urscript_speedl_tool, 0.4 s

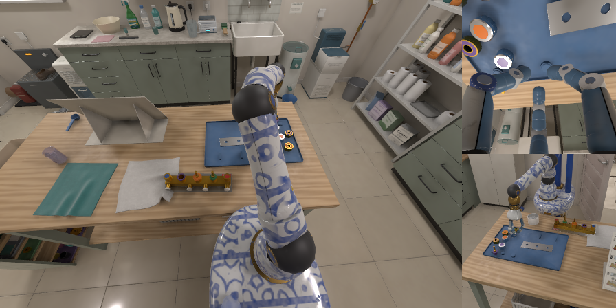R 167 568 640, 2 98 17, -82 -8 57, 25, tips 0 -20 146, 18 10 147, -18 10 147. Base. Head -4 54. Camera 1588, 0 81 59, 100 0 0

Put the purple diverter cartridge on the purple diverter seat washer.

speedl(in_tool([-0.250, -0.056, 0.071, -0.05, -0.11, 0.04]), a=5)
rq_move(211)
set_thumb([0.000, 0.000, 0.000])
set_index([0.000, 0.000, 0.000])
set_middle([0.000, 0.000, 0.000])
set_base([0.000, 0.000, 0.000])
set_head([0.00, 0.00])
